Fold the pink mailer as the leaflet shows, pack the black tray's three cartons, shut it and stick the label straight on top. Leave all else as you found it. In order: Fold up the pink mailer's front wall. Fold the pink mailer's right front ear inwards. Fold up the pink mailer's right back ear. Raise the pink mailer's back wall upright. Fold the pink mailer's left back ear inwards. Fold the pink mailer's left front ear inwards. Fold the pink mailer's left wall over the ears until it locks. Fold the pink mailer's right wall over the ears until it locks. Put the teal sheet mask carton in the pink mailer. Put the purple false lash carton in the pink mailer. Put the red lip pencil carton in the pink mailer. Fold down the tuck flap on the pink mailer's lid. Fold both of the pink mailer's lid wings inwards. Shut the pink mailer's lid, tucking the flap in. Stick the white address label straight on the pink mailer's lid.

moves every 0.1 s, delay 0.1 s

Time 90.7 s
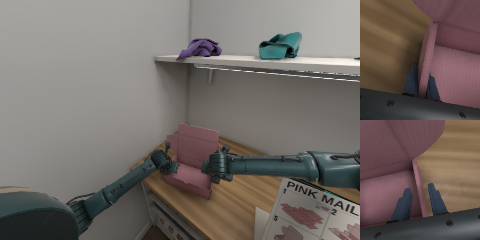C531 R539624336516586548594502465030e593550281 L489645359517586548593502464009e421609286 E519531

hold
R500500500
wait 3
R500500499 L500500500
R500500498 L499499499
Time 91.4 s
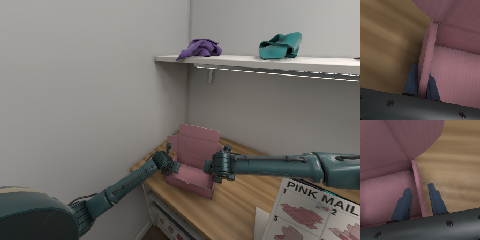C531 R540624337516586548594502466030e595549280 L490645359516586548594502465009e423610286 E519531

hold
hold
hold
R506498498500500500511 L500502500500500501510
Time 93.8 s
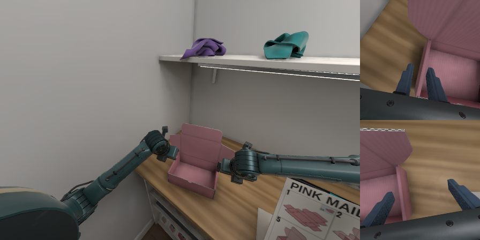C531 R554617332516587548594501466101e608543269 L488619356517586547594500465025e423605295 E519531

B485484559
B482483567
B481482571
B482481572
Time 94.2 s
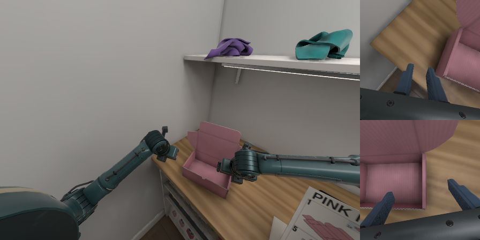C531 R554617332516587548594501466101e607543270 L488619356517586547594500465025e422605293 E519531

B483482568
B484484562
B486486553
B489489542
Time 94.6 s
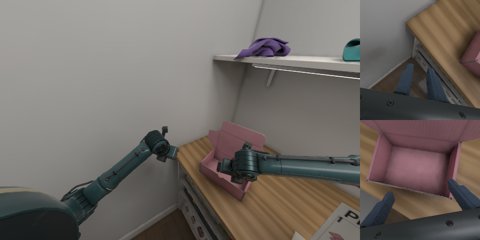C531 R554617332516586548594501466101e607543271 L488619356518586547594500465025e422605293 E519531

B493493528
B497497513
R500500501
hold
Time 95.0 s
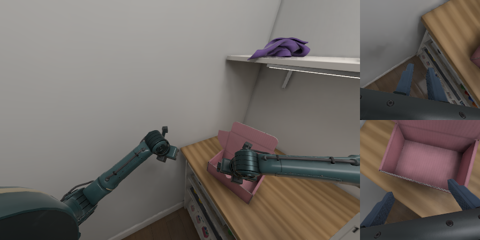C531 R554617332516586548594501466101e607543270 L488619356517586547594500465025e422605293 E519531

hold
hold
R523489489498504503500
R546478479496508506500
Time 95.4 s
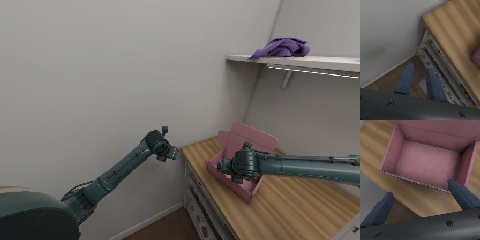C531 R555616331516587547594502466101e607543270 L488619356517586547594500465025e422605293 E519531

R556474474496511508500e541484448
R556476473495512508500e534487447
R555477474494512507500e528492447
R556479474494512507500e523495446
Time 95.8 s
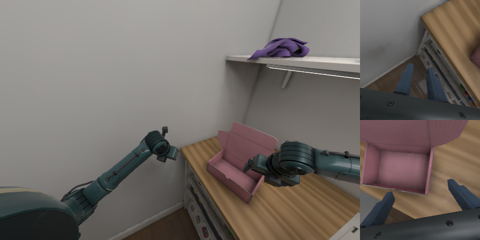C531 R583604319513592538585510448101e626537244 L488619356517586547594500465025e422605293 E519531

R558481474495512507500e518498447
R559484474494512506500e514502450
R558489473494513506500e509504456
R558495472494513506500e506507460
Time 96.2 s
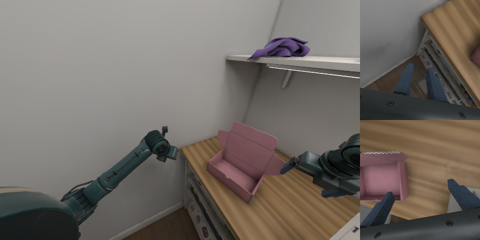C531 R608597308509595528573513433101e632538222 L488619356517586547594500465025e422605293 E519531

R557502469494512505500e503508466
R555507466493512505500
R552513464493513504500
R550518462494513504500
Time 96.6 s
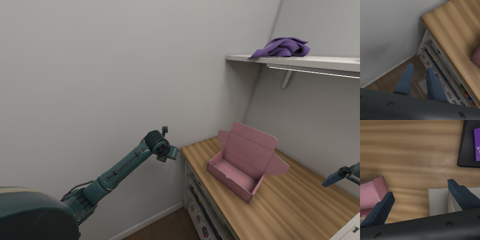C531 R630599295506598519560512421101e633540211 L488619356517586547594500465025e422605293 E519531

R546522460494513504500
R545525460493513503500
R543528460493513503500
R542529460494512503500
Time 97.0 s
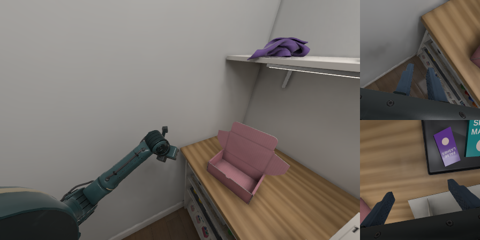C531 R653611276502600508540506409101e632545200 L488619356517586547594500465025e422605293 E519531

R542531460495509502500
R541531460497506500500
R541532461498503499500
R541532461
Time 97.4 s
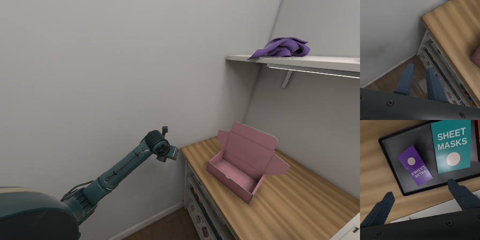C531 R671625259500600502531502405101e632547197 L488619356517586547594500465025e422605293 E519531

R540533462500500500500
R538531464e503504514
R524519478e502502513
R508505494
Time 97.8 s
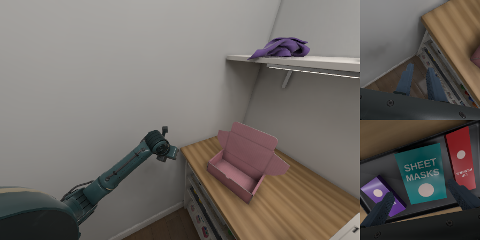C531 R686637245500600502531502405101e632549202 L488619356517586547594500465025e422605293 E519531

R500500500500500499500
hold
R500501501
R501509501
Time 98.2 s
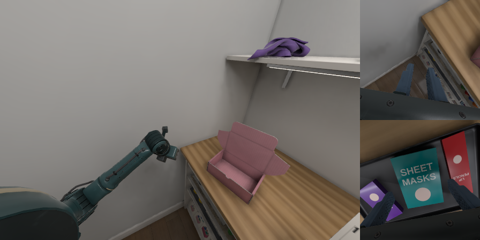C531 R687637245501600502531502405101e632549202 L488619356517586547594500465025e422605293 E519531

R501517500
R501518500
R500514500
R500511500
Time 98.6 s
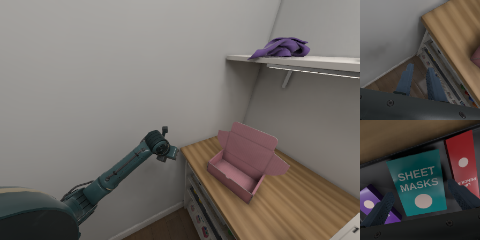C531 R687644245501600502531502405101e633552206 L488619356517586547594500465025e422605293 E519531

R500511500
R500507500
hold
hold
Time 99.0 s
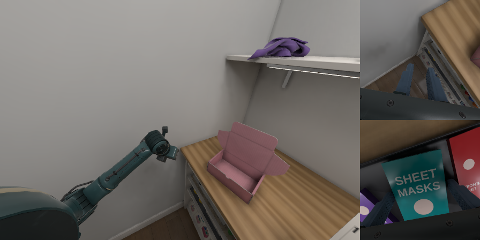C531 R687647245501600502531502405101e633553208 L488619356517586547594500465025e422605293 E519531

R500500500500500500492
R500500500
hold
hold
R500500500500500500491
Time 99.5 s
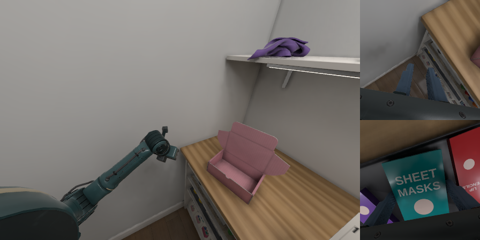C531 R687647245501600502531502405093e633553208 L488619356517586547594500465025e422605293 E519531

hold
hold
hold
R500498500500500500494
R500491500
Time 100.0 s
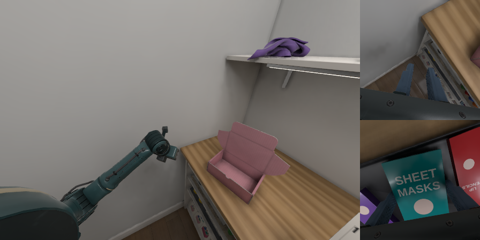C531 R687647245501600502531502405089e633553208 L488619356517586547594500465025e422605293 E519531

R500483500
R500480500
R500481500
R500488500
